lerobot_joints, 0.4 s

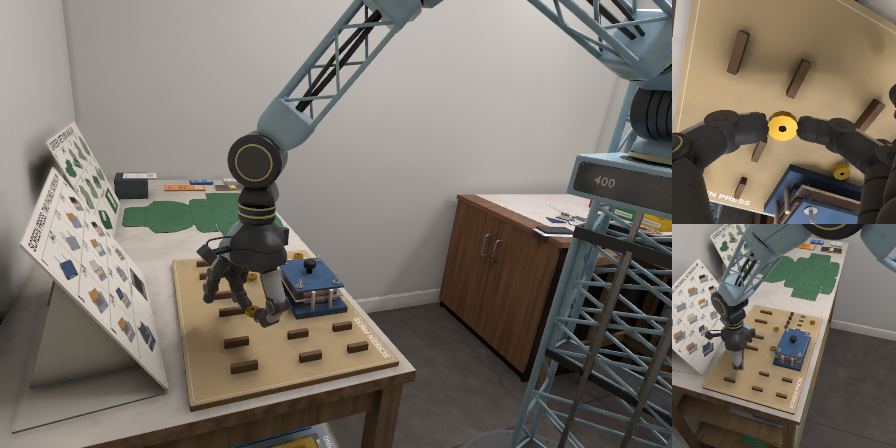R joints 19 61 -11 84 16 36 45, 744 -334 77, 1 -1 -100, 15 -99 1, 22, tips 0 -25 158, 30 100 173, 0 20 159, -30 101 173. Torso joints 715. Camera 1022 241 472, -58 -75 -32, -81 58 9
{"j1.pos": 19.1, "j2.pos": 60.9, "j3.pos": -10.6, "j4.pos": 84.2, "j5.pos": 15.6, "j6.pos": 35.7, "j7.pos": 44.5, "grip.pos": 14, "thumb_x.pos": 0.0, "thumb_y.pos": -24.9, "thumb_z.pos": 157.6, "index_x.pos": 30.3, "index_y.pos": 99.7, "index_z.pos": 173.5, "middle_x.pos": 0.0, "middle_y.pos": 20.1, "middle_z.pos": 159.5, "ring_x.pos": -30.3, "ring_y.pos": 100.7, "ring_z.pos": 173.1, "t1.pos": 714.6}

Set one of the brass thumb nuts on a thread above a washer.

{"j1.pos": 26.9, "j2.pos": 54.2, "j3.pos": -7.8, "j4.pos": 95.3, "j5.pos": 12.1, "j6.pos": 31.1, "j7.pos": 30.5, "grip.pos": 5, "thumb_x.pos": 0.0, "thumb_y.pos": -22.3, "thumb_z.pos": 156.5, "index_x.pos": 30.3, "index_y.pos": 99.7, "index_z.pos": 173.4, "middle_x.pos": 0.0, "middle_y.pos": 16.1, "middle_z.pos": 157.8, "ring_x.pos": -30.3, "ring_y.pos": 99.8, "ring_z.pos": 173.4, "t1.pos": 714.8}
